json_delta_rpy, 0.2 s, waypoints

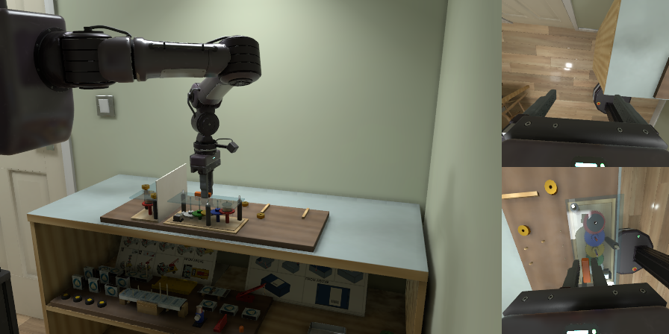R 446 -296 103, 0 0 -100, -100 0 0, 21. L 481 420 290, 0 0 -100, 0 -100 0, 110. Base. Camera -648 -799 497, 92 31 -25, 32 -95 0

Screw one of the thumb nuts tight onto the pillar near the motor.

{"right": {"position": {"x": 0.4, "y": 1.0, "z": 14.8}, "rotation": {"roll": 0.1, "pitch": -0.4, "yaw": 0.3}}, "left": {"position": {"x": -0.2, "y": 0.1, "z": 0.1}}}
